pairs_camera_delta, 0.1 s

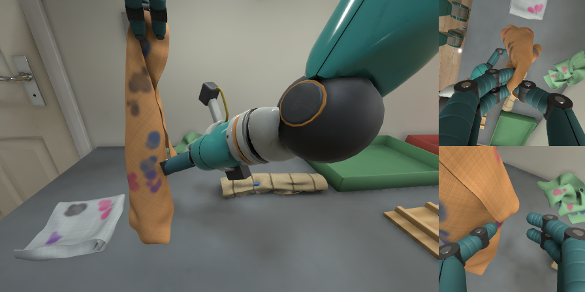R -61 21 323, -61 19 77, 71 -31 64, 38, tips 0 -28 146, 12 27 147, -12 27 147. L -84 -143 211, 1 90 45, -35 -41 84, 0, tips 0 5 143, 12 -5 146, -12 -4 145. Base. Head 0 26. Camera 293, 0 -90 -44

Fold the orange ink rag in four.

R: position x=-3 y=-5 z=+9 rotation rx=+0.1 ry=+0.0 rz=+0.0 thumb thumb_x=+0 thumb_y=+0 thumb_z=+0 index index_x=+0 index_y=+0 index_z=+0 middle middle_x=+0 middle_y=+0 middle_z=+0 | L: position x=+0 y=+0 z=+0 thumb thumb_x=+0 thumb_y=-14 thumb_z=-8 index index_x=+0 index_y=+15 index_z=-7 middle middle_x=+0 middle_y=+12 middle_z=-6 | base forward=+0 left=+0 turn_left=+0.0 | head pan=+0.0 tilt=+0.1
